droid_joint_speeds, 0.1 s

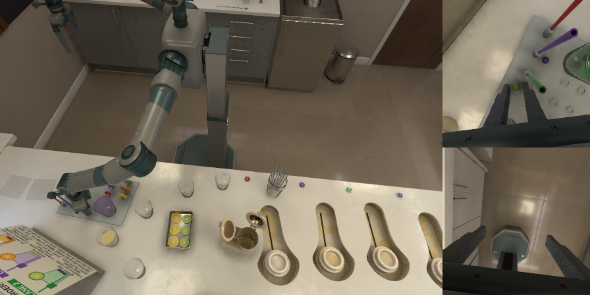R joints 112 12 -90 79 -70 98 -112, 621 2 396, 0 0 -100, 0 -100 0, 128. L joints 33 92 -60 88 88 -56 -152, 426 739 27, 12 6 -99, 50 -87 0, 26. Torso joints 845. Base. Camera -222 1100 1202, 4 -55 -83, -100 -9 1

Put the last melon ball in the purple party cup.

[0.00, 0.00, 0.00, 0.00, 0.00, 0.00, 0.00, 0.00, 0.00, 0.00, 0.00, 0.00, 0.00, 0.00, 0.00, 0.79, 0.000, 0.000, 0.000, 0.00]
